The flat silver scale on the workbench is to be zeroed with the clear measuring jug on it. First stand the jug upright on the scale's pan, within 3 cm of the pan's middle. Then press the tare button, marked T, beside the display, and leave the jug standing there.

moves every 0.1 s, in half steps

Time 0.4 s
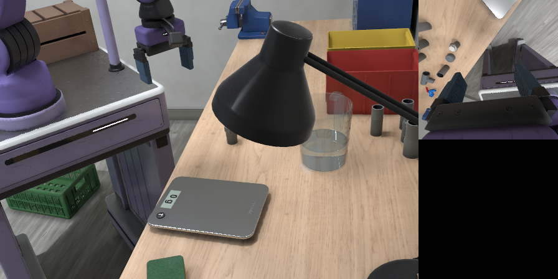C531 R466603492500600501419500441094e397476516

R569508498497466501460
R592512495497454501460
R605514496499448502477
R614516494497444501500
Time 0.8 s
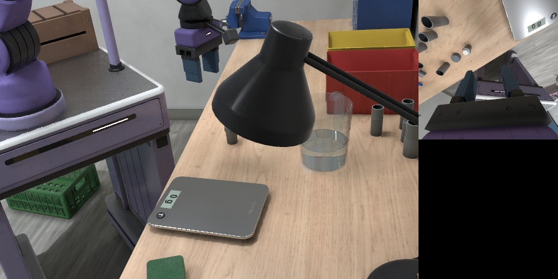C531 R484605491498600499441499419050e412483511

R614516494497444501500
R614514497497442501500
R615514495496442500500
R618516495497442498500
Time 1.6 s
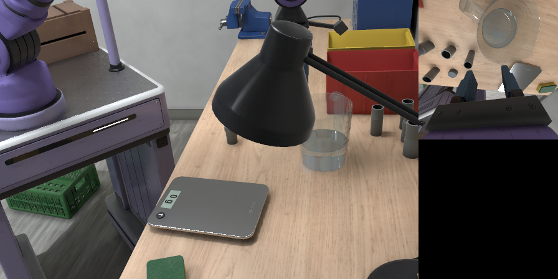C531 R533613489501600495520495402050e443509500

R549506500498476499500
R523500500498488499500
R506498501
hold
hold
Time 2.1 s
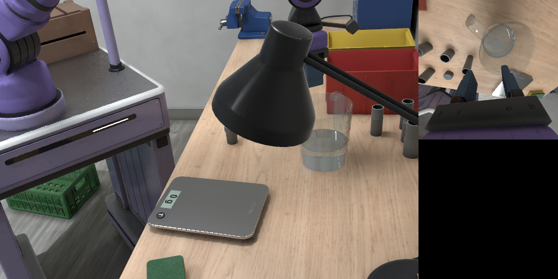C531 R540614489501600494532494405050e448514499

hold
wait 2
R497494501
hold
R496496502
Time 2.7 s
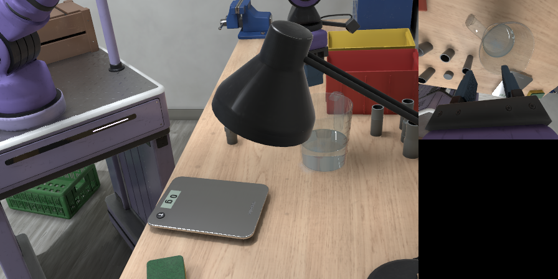C531 R540614488502600494532494405050e447514499

hold
hold
R499504502
R501514503
R502528504
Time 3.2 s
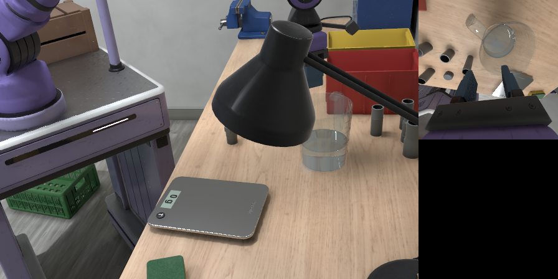C531 R540615489501600494532494405050e448515499

R505540508
R506552509501498498500
R506556509
R506552509
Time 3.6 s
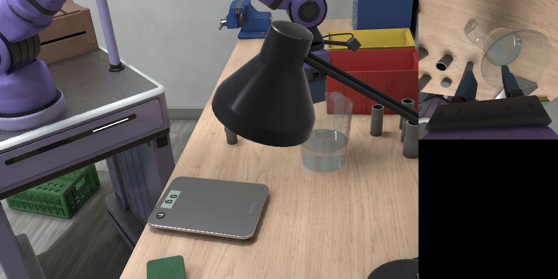C531 R542625490502600495533494406050e452520498

R505544510498500499500
R503532507
R501518505500500500460
R499508502500500500460
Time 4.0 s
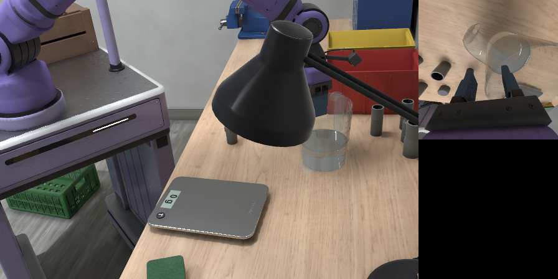C531 R543634491502600494533494406050e455525499

R499502502500500500460
R498498499500500500478
hold
R497498501
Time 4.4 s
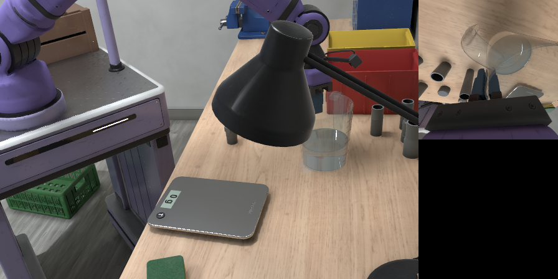C531 R543635491502600494533494406007e456525499

hold
hold
hold
R497490501498500499500
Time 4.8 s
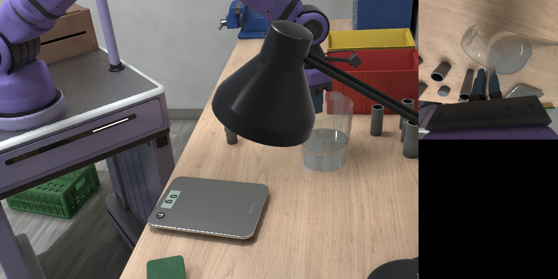C531 R543635491502600494533494406007e456525499

R497478501
R494458499
R487446494
R473446486497502498500
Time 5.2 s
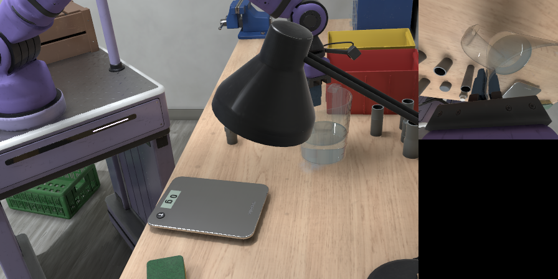C531 R542630491502600495532494406007e453521499

R458460477
R440474463498502499500
R423488453498504499500
R414494450
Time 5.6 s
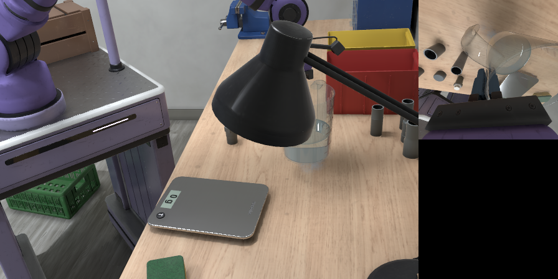C531 R530624483503600494530494405007e444512495

R410494447497504501500
R410494447497504501500
R410494447498504499500
R410494447498504499500
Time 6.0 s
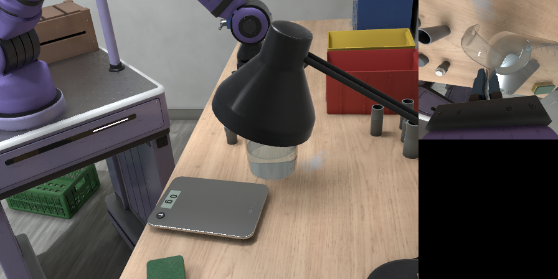C531 R511624471503600494528494404007e433503490

R411496446497504501500
R414498450497504501500
R419502453
R431506460499502502500
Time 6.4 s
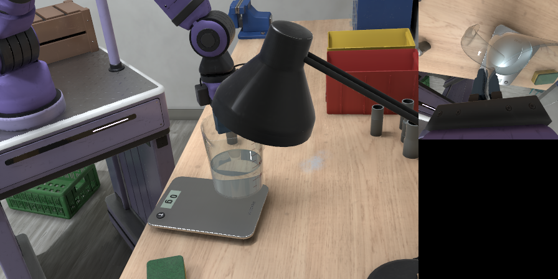C531 R493625460503600494525493404007e423498485

R445508467
R466506479498502499500
R478504489
R490498496
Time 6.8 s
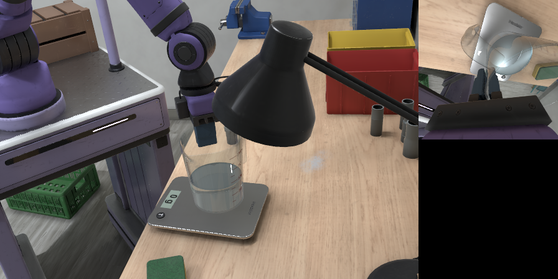C531 R484627454502600494524494403007e419497482

hold
hold
R499494502
R499494502496500500500
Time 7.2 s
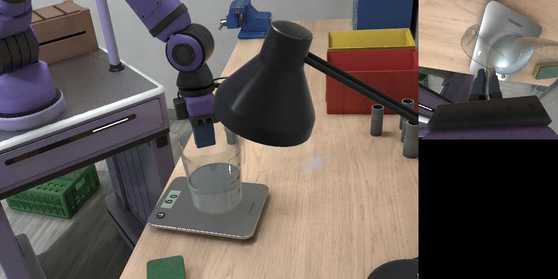C531 R484627454502600494524494403007e419497482

hold
R499498502
R497504501
R499508502
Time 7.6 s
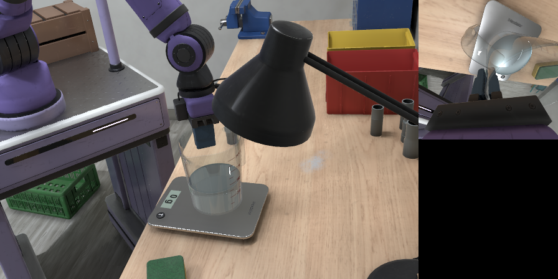C531 R484628454502600493524493403007e420498482

R499508502
R499506502
hold
R499500502500500500531
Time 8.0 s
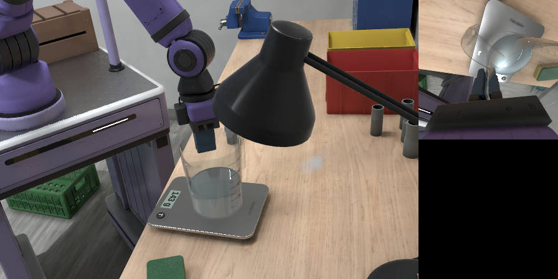C531 R484630454502600493524493403007e421499482

hold
hold
hold
hold
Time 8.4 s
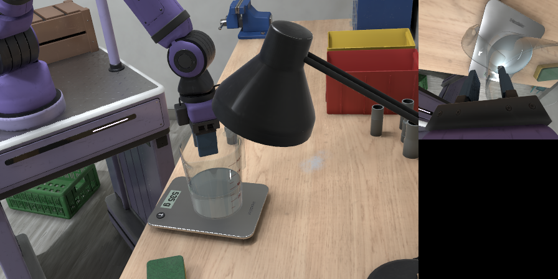C531 R484630454502600493524493403038e421499482

hold
hold
hold
R499500502
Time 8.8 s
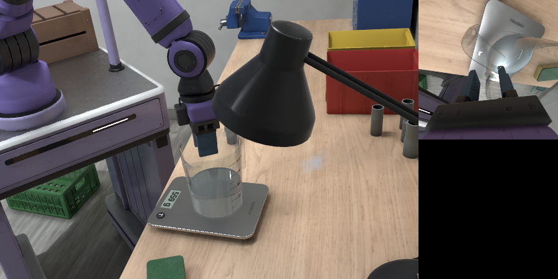C531 R484630454502600493524493403038e421499482

hold
hold
hold
R499486502
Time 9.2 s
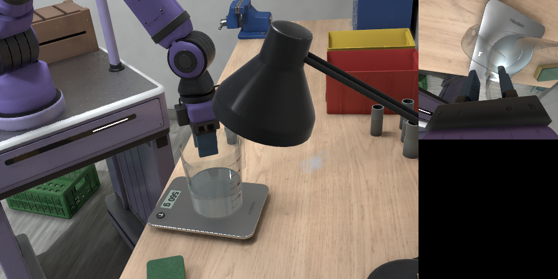C531 R484631454502600493524493403038e421499482

R498470503
R497448505
R495434504
R483438497502502497500
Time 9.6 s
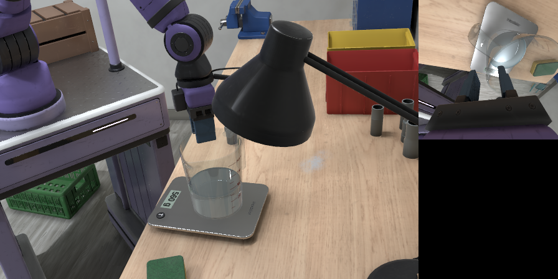C531 R484623455502600493524493403038e416494485

R468454487504502493462
R447476475506502487500
R430490462507502481500
R418496454510504480500
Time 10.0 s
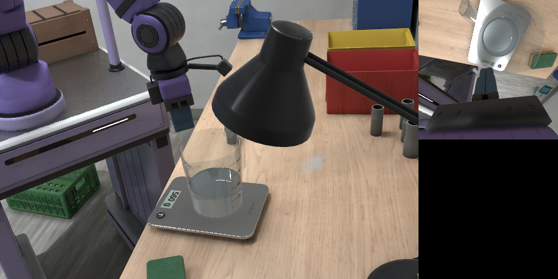C531 R473615449511599497522495403000e402489482

R417498456511504478500
R423510458509502477500
R427522458506502478500
R450544467506502483500
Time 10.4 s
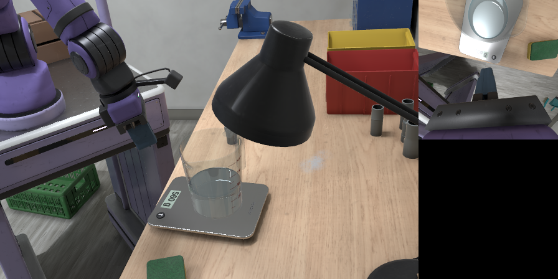C531 R456617439527596503519498402000e384489471

R476562478506502487500
R499578490504500493500
R517582499502500497500
R527580505
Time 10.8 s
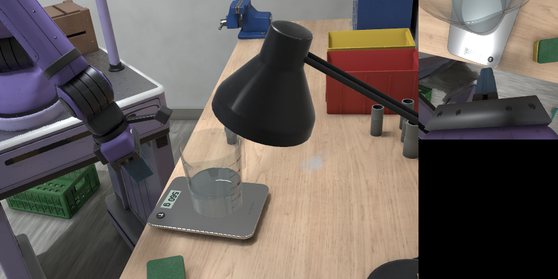C531 R455633435533594506518500402000e383500456

R526572507498500499500
R520552505
R511534505
R505516503
